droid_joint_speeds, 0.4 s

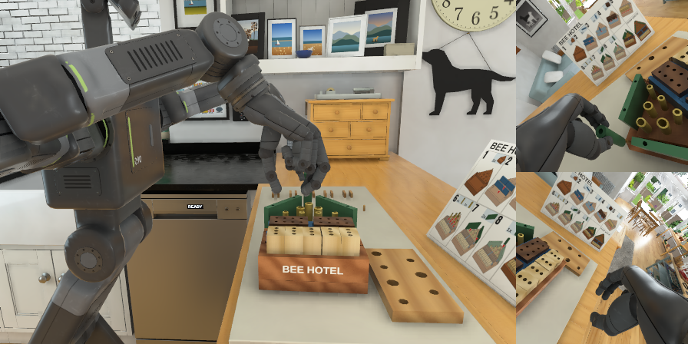R joints 109 72 -85 123 -101 82 -130, 417 -295 264, 0 0 -100, 100 2 0, 28, tips 15 25 125, 23 68 125, 6 68 126, -10 40 66, -21 39 60. L joints 111 36 -107 116 66 -71 84, 468 97 181, 0 -1 -100, -100 4 0, 13, tips 16 -31 125, 21 -60 126, 4 -60 125, -10 -40 66, -21 -39 60. Torso joints 374. Base. Camera 408 -805 404, -8 97 -23, 100 7 -2

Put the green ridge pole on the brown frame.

[0.00, 0.00, 0.00, 0.00, 0.00, 0.00, 0.00, 0.70, 0.000, 0.000, 0.000, 0.000, 0.000, 0.000, 0.000, 0.000, 0.000, 0.000, 0.000, 0.000, 0.000, 0.000, 0.000, -0.07, 0.08, 0.01, 0.06, -0.11, 0.10, 0.08, 1.00, 0.000, 0.000, 0.000, 0.000, 0.000, 0.000, 0.000, 0.000, 0.000, 0.000, 0.000, 0.000, 0.000, 0.000, 0.000, 0.000, 0.000, 0.000, 0.000]
